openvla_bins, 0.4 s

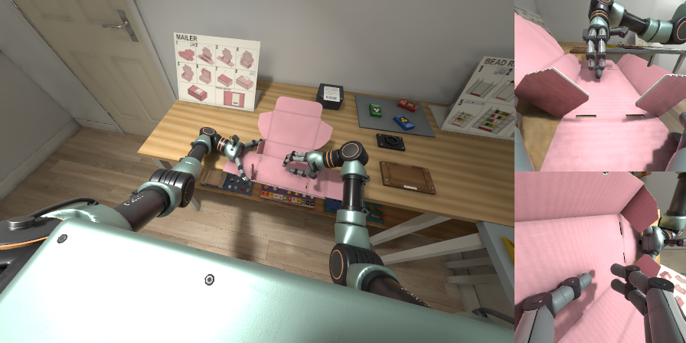R 129 -19 713, -73 13 67, -56 -68 -47, 25, tips 0 -20 144, 12 22 147, -12 22 147. L 7 -44 742, 92 40 -1, -35 79 -51, 126, tips 0 102 126, 12 -102 129, -12 -102 128. Base. Head 13 57. Camera 619, 0 -54 -84

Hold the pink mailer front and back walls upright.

128 128 128 128 128 128 126 128 129 128 128 128 128 128 128 128 142 135 123 129 117 109 255 128 128 128 128 128 128 128 128 128 128 128 128 128 128
